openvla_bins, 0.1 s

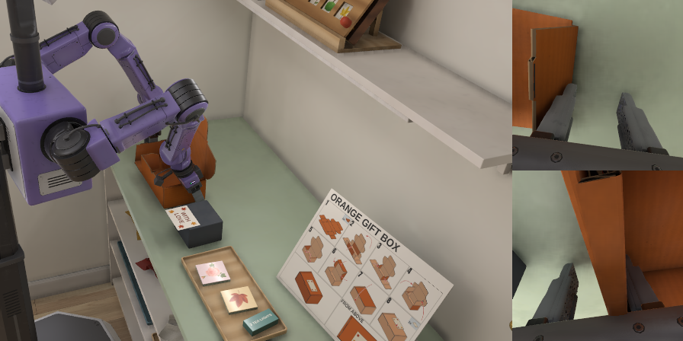R -193 94 1812, 27 74 62, -48 -46 75, 49. L -395 -87 2049, -11 83 54, -47 -52 71, 48. Base. Camera 1874, 9 -84 -53

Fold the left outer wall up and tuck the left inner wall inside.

128 128 128 128 128 128 132 128 131 129 128 128 128 131 128 128 128
